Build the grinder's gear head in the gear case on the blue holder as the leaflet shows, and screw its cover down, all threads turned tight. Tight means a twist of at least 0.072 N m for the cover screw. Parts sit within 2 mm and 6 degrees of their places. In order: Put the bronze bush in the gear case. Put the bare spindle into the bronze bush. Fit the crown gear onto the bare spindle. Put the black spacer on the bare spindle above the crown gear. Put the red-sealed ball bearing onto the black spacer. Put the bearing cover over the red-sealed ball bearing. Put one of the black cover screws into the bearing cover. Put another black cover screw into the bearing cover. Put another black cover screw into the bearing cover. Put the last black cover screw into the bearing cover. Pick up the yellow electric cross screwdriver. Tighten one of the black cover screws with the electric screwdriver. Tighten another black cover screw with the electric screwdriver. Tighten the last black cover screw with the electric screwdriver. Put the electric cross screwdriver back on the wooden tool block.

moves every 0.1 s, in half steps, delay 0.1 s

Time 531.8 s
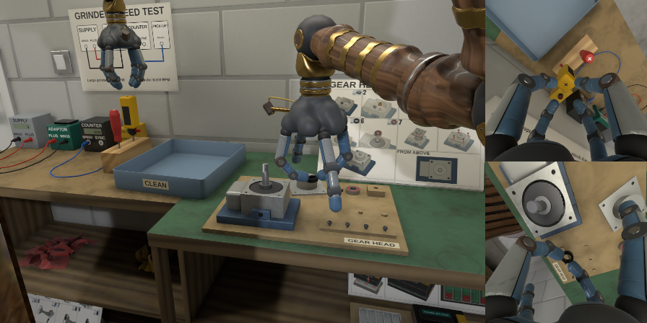C518 R535569424501600500598499519018t500481662i627500672m500519662r375500672e566514324 L401529544500600500475500403052t500536679i536500679m500465678r465500679e345449455

R444466509499464503500i494500503r507500504
R447466510499464503500t500504497i494500503m500495497e516476552
R445464511501464502500i495500503r505500502e534456561
R447466510500464500500i495500502e533452564
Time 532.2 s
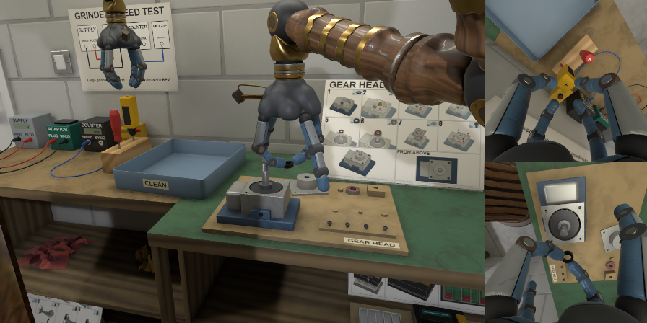C518 R522561427500600500589500546018t500482662i620500675m500519662r381500676e569510334 L401529544500600500475500403052t500536679i536500679m500465678r465500679e345449455

R455476507500468500500e515466554
R461486506501474502500e503482538
R476504503501484502500
R488518500499492503500
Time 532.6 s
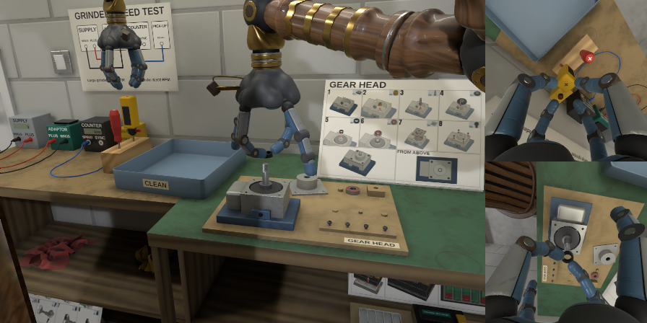C518 R512557429501600500576499564017t500482662i616500677m500519662r384500677e574502345 L401529544500600500475500403052t500536679i536500679m500465678r465500679e345449455

R496514498499496503500t500504498r501500501
hold
hold
R501500497
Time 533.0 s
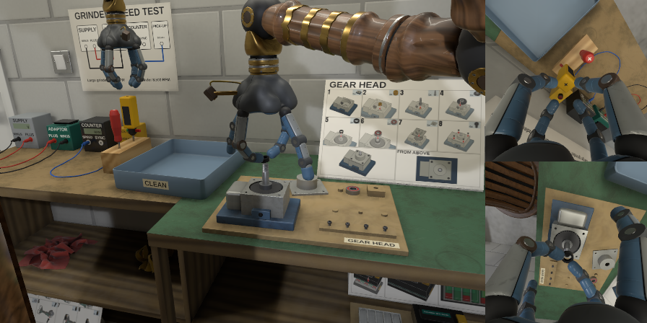C518 R511560429500600500575500566017t500482663i616500677m500519662r384500677e573502346 L401529544500600500475500403052t500536679i536500679m500465678r465500679e345449455

hold
hold
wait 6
R502498496501500502500
R502498496500500504500
